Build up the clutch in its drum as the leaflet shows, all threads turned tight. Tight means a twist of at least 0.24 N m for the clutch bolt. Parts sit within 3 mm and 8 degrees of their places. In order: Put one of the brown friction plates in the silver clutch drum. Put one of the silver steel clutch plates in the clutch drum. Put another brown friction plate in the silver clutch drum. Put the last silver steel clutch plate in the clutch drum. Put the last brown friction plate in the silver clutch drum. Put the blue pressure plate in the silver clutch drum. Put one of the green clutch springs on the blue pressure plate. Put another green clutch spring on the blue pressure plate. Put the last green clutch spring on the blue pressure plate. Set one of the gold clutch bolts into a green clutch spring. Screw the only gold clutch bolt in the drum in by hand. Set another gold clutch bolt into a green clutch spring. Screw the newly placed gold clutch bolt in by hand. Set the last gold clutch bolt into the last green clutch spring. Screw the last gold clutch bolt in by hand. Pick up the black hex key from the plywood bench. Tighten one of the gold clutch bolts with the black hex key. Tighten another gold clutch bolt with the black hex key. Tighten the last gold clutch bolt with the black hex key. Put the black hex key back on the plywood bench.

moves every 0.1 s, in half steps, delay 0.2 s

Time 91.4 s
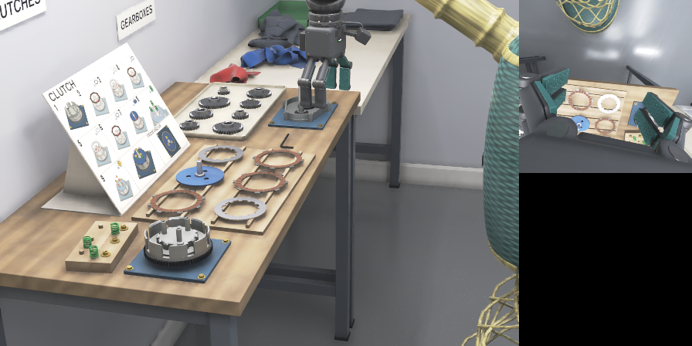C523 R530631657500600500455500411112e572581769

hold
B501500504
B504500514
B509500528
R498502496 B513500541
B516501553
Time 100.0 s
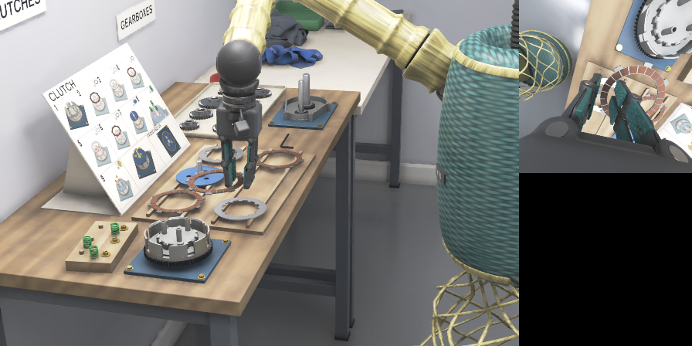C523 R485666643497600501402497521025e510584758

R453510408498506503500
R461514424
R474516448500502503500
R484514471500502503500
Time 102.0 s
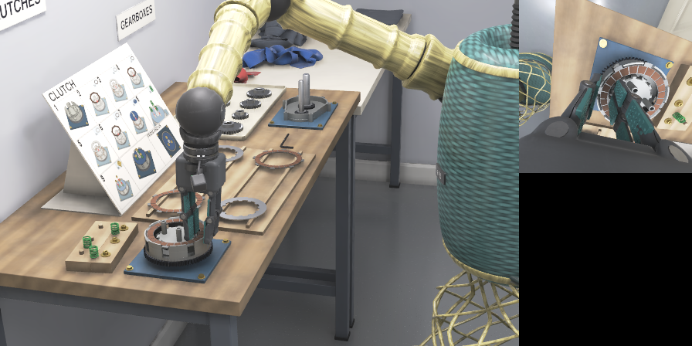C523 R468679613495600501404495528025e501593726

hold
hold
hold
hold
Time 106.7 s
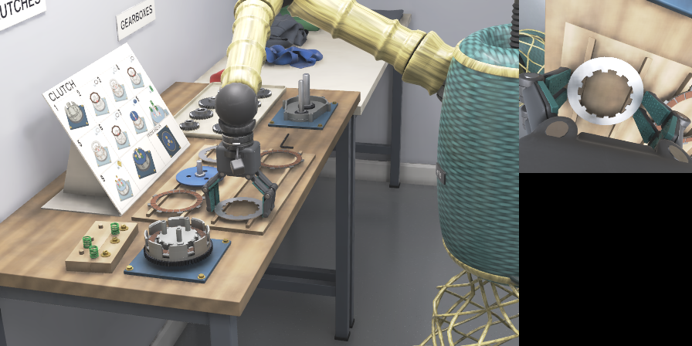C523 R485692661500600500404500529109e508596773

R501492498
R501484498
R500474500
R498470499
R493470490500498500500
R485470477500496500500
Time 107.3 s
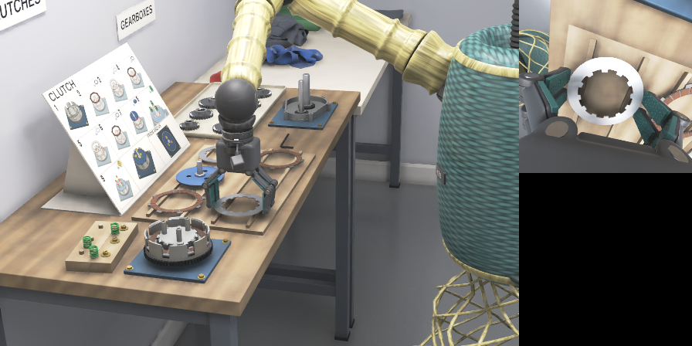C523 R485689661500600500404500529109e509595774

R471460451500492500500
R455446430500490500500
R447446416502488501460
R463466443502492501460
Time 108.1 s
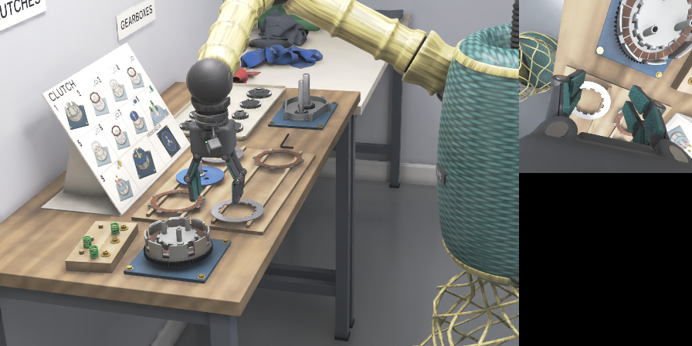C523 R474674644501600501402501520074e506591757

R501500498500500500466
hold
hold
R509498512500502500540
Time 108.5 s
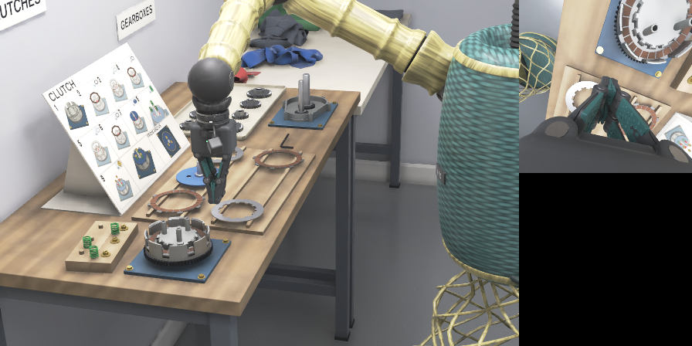C523 R474674644500600500402500520000e506591758

R520498530500504500540
R535502550500508500540
R544508565500512500540
R537510554500510500540
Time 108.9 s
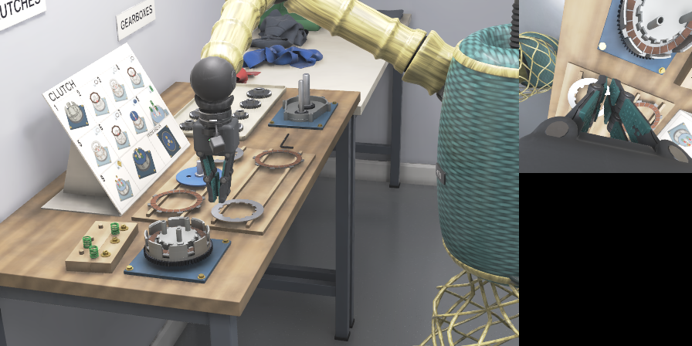C523 R476674647500600500402500522019e507590761

R522508534500506500540
R509506512501502498536
hold
hold
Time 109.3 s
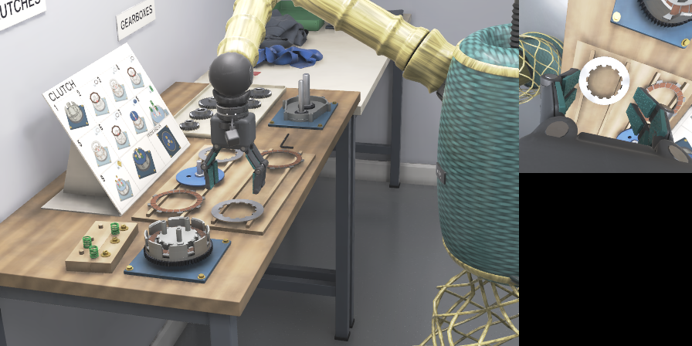C523 R483676658500600500404500528093e512589772

hold
R500508500
R500518500
R500534500
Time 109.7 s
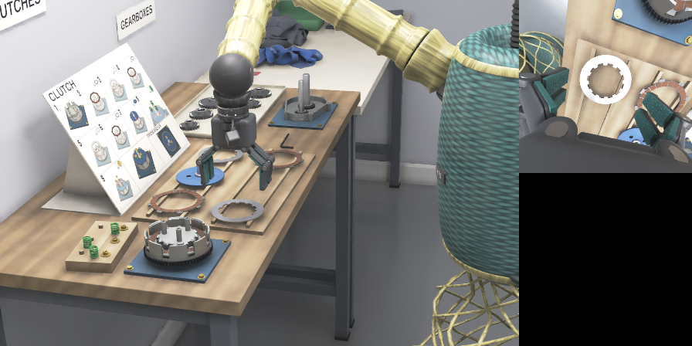C523 R484676659500600500404500528112e512589772

R500546500
R501550498
R501546498
R500536500
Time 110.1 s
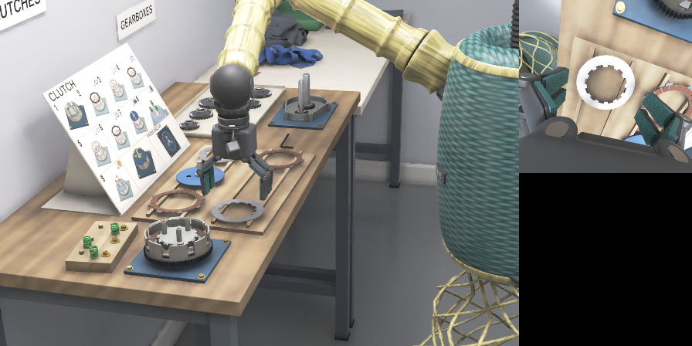C523 R484683659500600500404500528112e510592771

R500524500
R500514500
R501508498
hold
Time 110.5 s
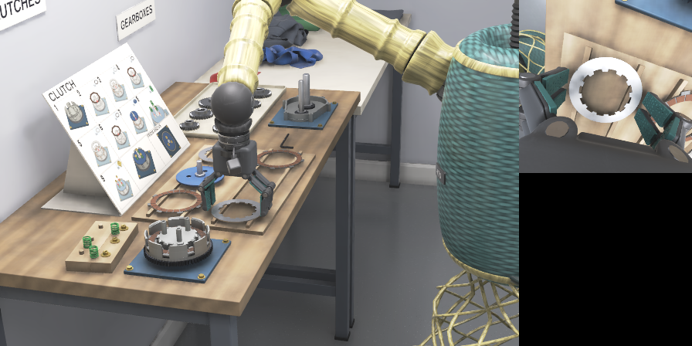C523 R484691659500600500404500528112e508595770

hold
hold
R500500500500500500460
R500500500500500500460
R500500500500502500460
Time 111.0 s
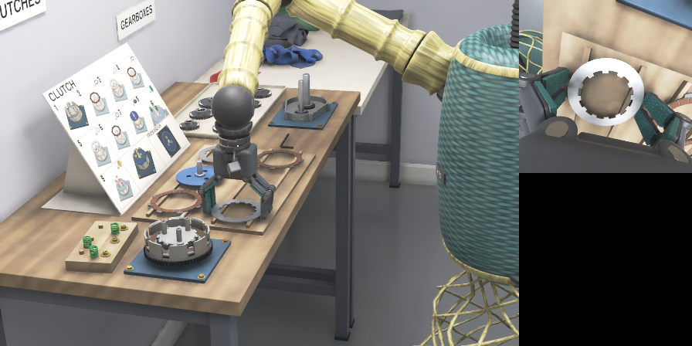C523 R484692658500600500404500528112e507595770

R500500500500500500490
R500500500500500500490
R500500500500500500490
hold
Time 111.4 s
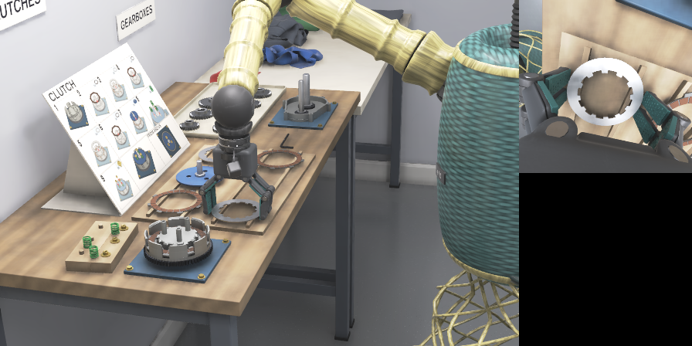C523 R484692659500600500404500529109e507595770

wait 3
R501492498
R501482498
R500474500
R498470499
R494470491500498500500
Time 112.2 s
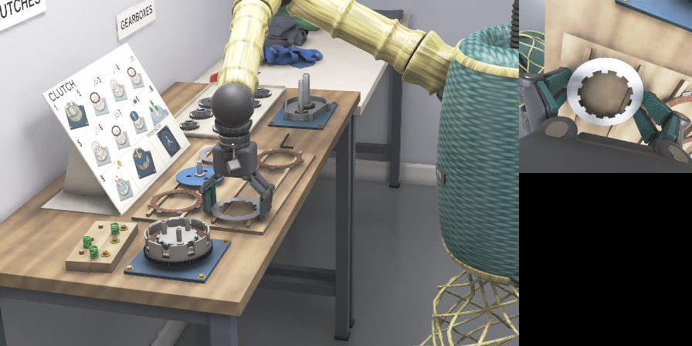C523 R484690658500600500404500529109e508594770

R488470479500496500500
R472458457500492500500
R457446434500490500500
R446444418502488501500
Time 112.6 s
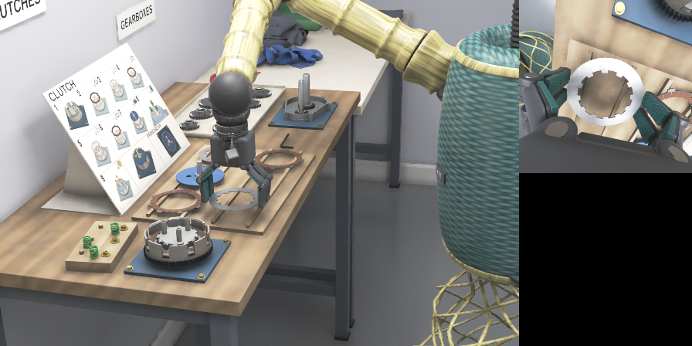C523 R482684656500600500404500527109e509592769

R442452410502486501500
R437472407499486502500
R435492403499486502500
R439508411499488502500
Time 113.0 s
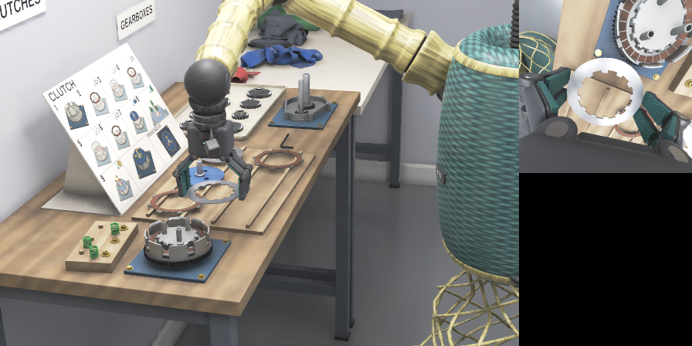C523 R472673640501600501402501518109e505590753

R448514422500488503500
R466514448500492503500
R480512470499496502500
R491508488
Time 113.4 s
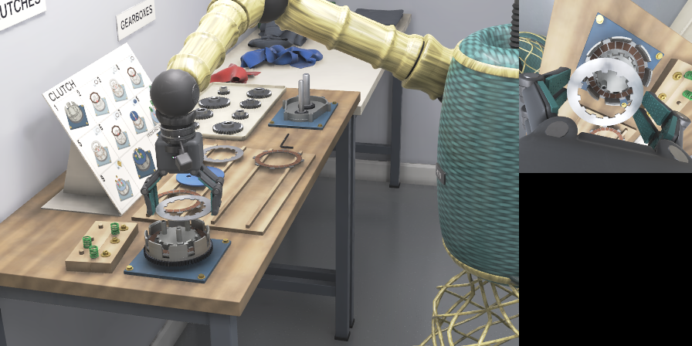C523 R459673620501600501400501508109e499596732

hold
hold
hold
R501506498
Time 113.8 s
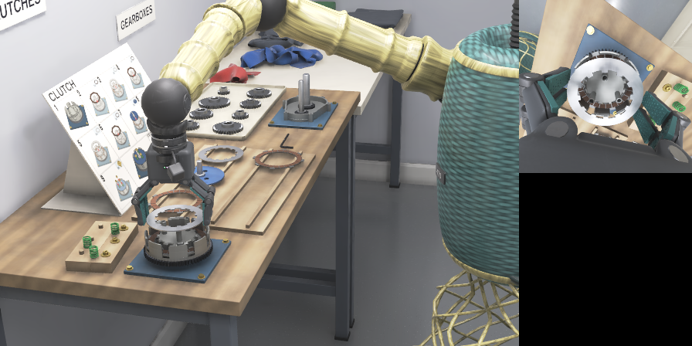C523 R456675616501600501400501506109e498598727

R501514498
R500520497
R498522499500500503500
R500518500
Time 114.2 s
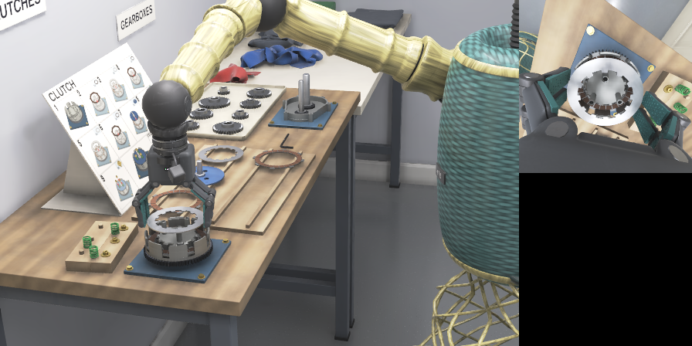C523 R456676616501600501400501506109e498599727

R503510500
hold
R500500500500498500510
hold
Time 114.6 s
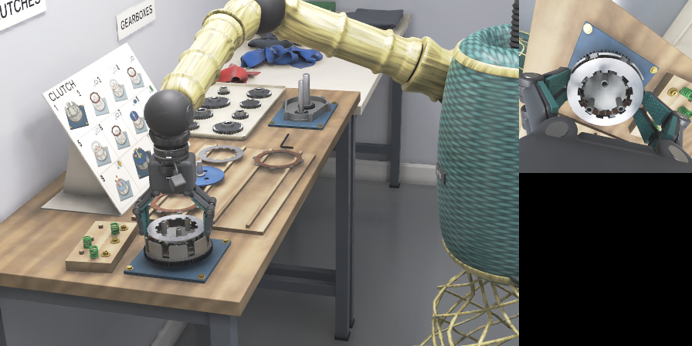C523 R456680616499600501400499507109e498600727

hold
hold
hold
hold
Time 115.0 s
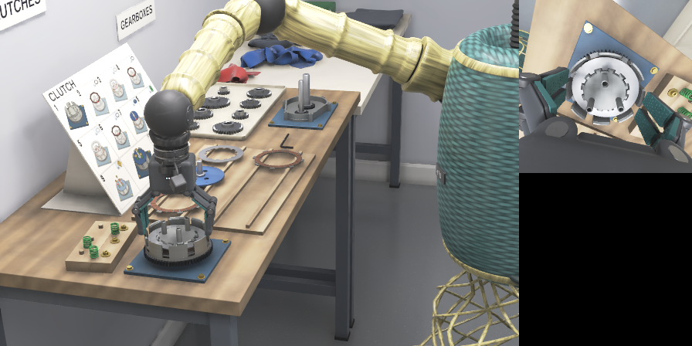C523 R456680616499600501400499506112e498600727

R500486500
R500470500
R503454500
R502450501500502500460
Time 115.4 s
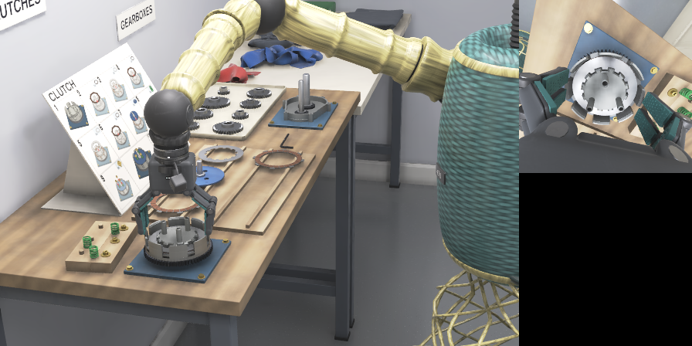C523 R456679616499600501400499506112e498600727

R502462511500506500460
R504478528500510500460
R506486559500516500460
R510488587502524501460
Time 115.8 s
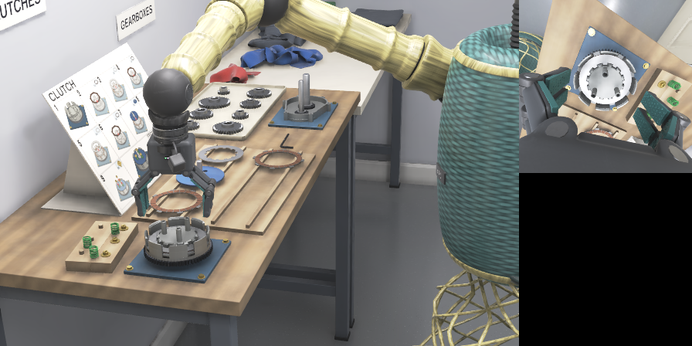C523 R457670617499600501400499508101e500595728

R511494603500530503475
R512504608500532503500
R514516609500532500500
R513522607500532500500
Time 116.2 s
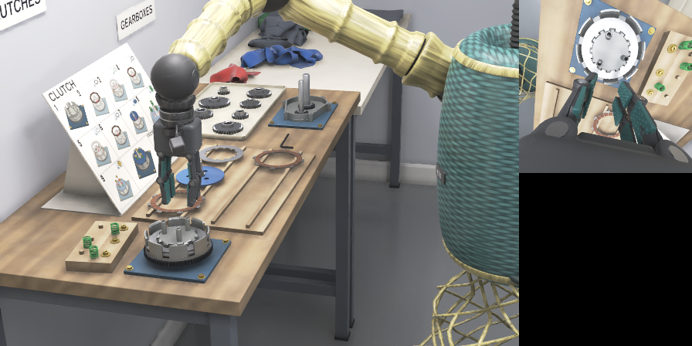C523 R458668634498600501403498525035e503590744

R510524597502528501500
R510524582502524501500
R506520552502518501500
R503516530502510501500
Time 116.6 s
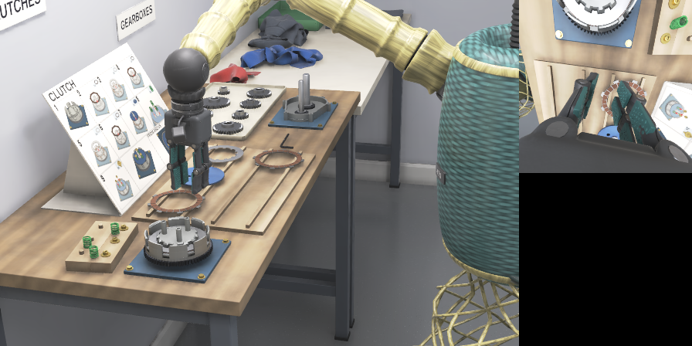C523 R460672657497600502411496546035e509589765

R502508511
hold
hold
R500500500
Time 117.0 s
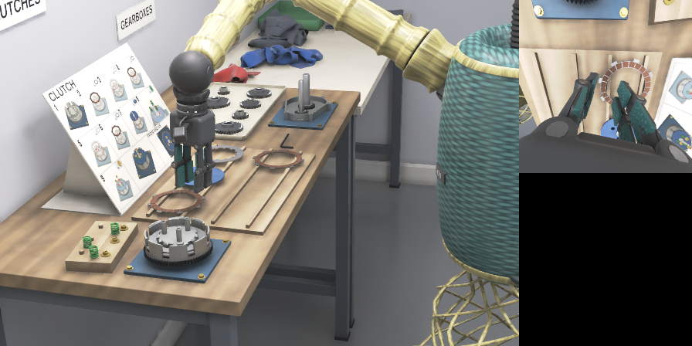C523 R461676665496600502416495554035e511589771

R500502500
R500510500
R500520497e492516501
R500534497
R498546499
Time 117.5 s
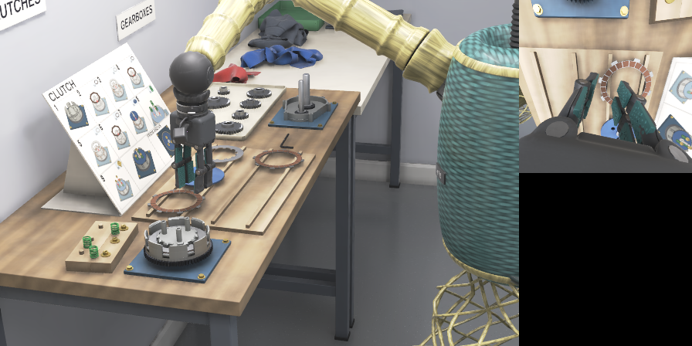C523 R461676665496600503416495554035e511589771

R500542500
R501532498
R501518498
R500510500
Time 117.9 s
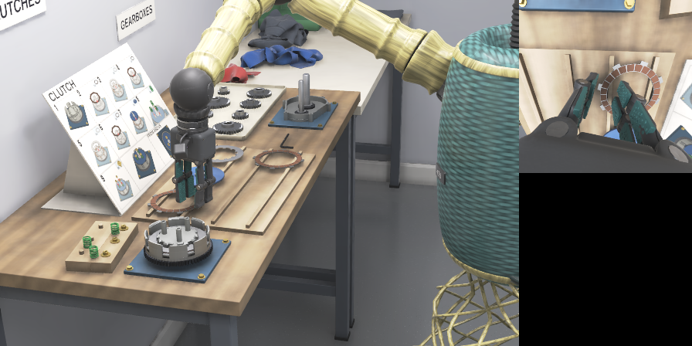C523 R461685665496600503416495554035e508593771

hold
hold
R500502500500500500465
hold
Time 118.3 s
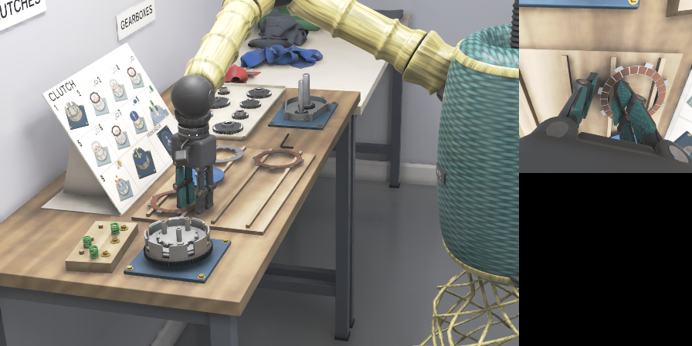C523 R461688665496600503416495554035e508594770

hold
hold
hold
hold
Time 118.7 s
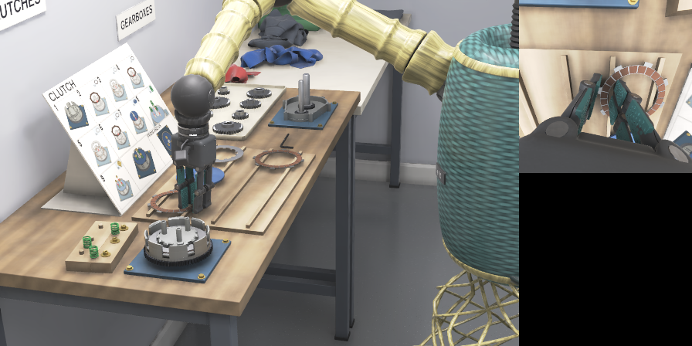C523 R461688665496600503416495554025e508594770

R500490500
R500478500
R500464500
R501456498
R501450498
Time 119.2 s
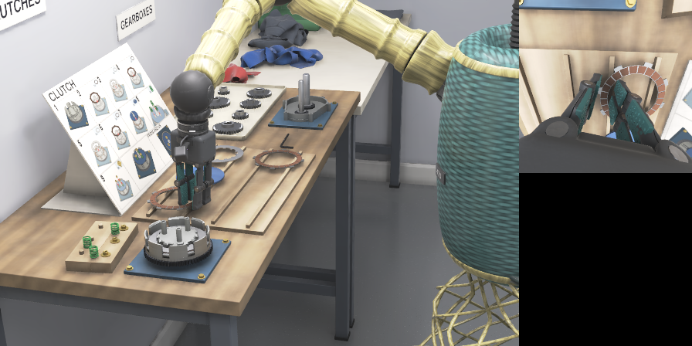C523 R461685665496600503416495554025e508594771

R501450498
R501458488501498498500
R505468474501494498500
R507468443500490500500
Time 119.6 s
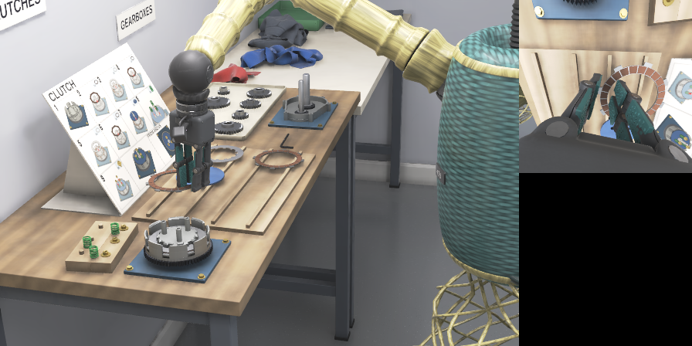C523 R461674665496600502416495554025e511589771

R511462414500486500500
R514474393500484500500
R515490382499482502500
R514500379499482502500
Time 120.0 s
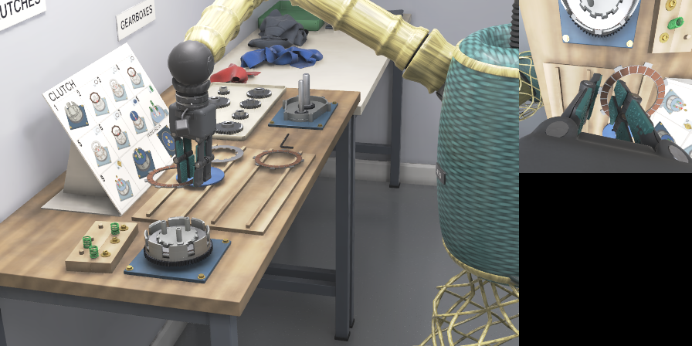C523 R463667650497600503411496546025e509586762

R513502381500482500500
R513510391500484500500
R512516407499486502500
R507516440499490502500
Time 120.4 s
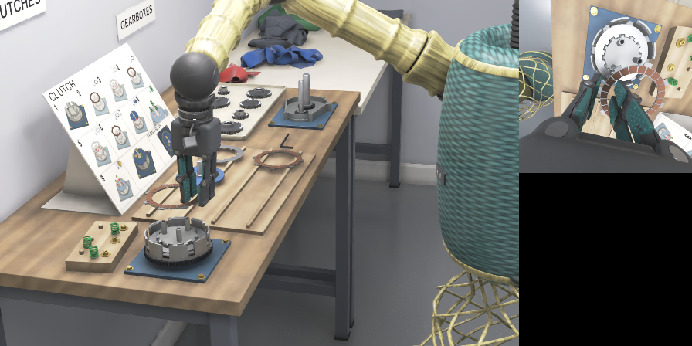C523 R467667625497600502406496534025e505586739

R504512468499494502500
R502508487
hold
R500500500
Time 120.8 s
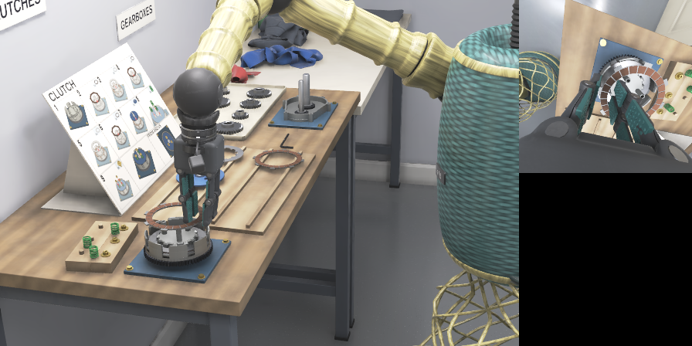C523 R468670613496600502404495528025e503589726

hold
hold
R500508500
R500516500
R500524500
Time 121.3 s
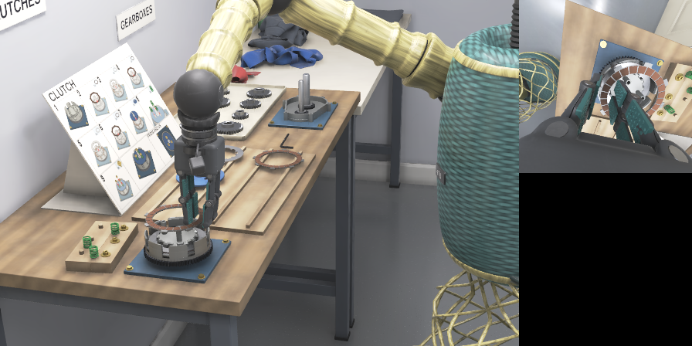C523 R468670613496600502404495528025e503589726

R500528500502500501500
R500526500
R500520500
R500512500
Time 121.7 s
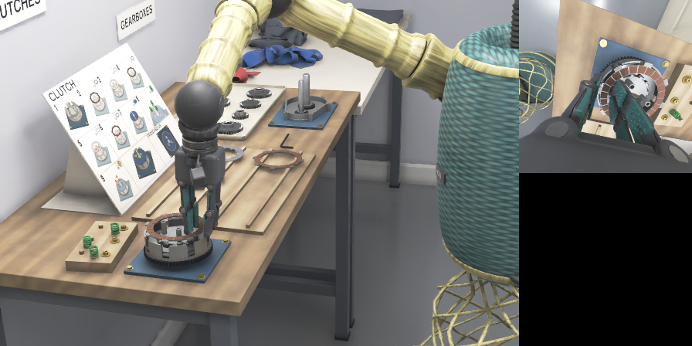C523 R468675613496600502404495528025e502591725

R500506500
hold
R500500500500500500510
R500500500500500500506
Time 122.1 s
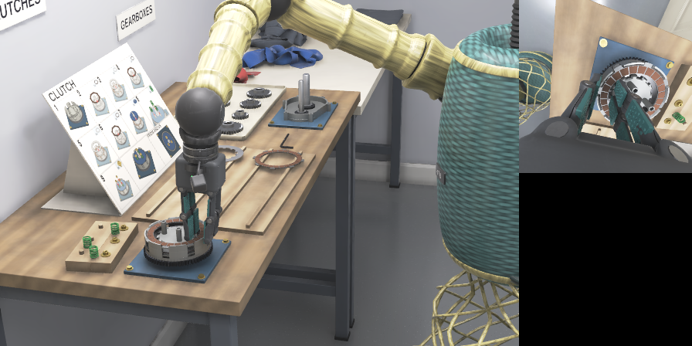C523 R468678613495600502404495528025e501592725

hold
hold
hold
hold
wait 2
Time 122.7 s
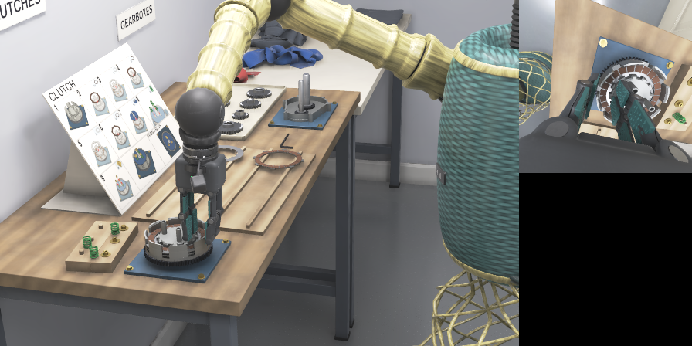C523 R468679613495600502404495528031e501593725

R500488500
R500474500
R500462500
R502460501500500500540
R502470514500500500540
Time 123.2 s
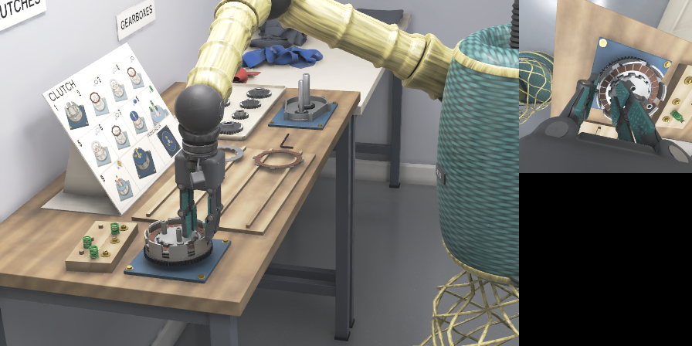C523 R468676613495600502404495528031e502591725

R502482534500500500540
R503486567500500500540
R505486598498502499539
R506490616
